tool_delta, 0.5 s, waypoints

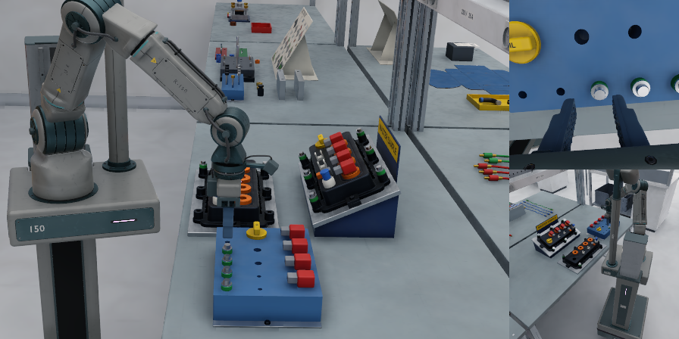R -35 663 1379, 0 100 1, 2 1 -100, 36. Base. Camera 780, 1 36 93, 100 -3 0

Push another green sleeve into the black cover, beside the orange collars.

R501506509499500500500 B500500500
